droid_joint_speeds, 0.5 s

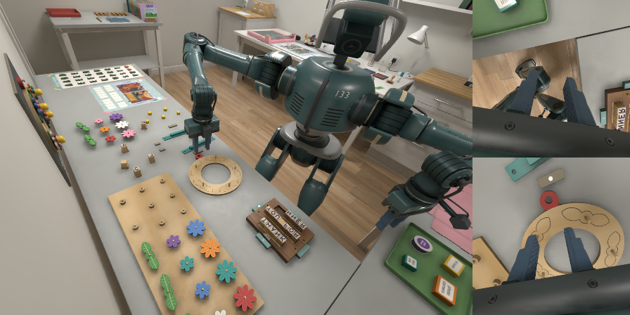R joints 114 65 -118 119 -84 79 -14, 390 -282 79, 0 1 -100, -91 42 1, 34. L joints 112 82 -103 128 97 -95 96, 332 331 128, 1 1 -100, 76 -65 0, 34. Torso joints 311. Base. Camera 864 122 598, -66 -35 -66, -57 82 13

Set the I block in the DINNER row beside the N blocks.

[0.16, 1.03, 0.03, 0.25, -0.26, 0.43, -0.51, 0.69, 0.00, 0.00, 0.00, 0.00, 0.00, 0.00, 0.00, 0.69, -0.001, 0.000, 0.000, 0.000]
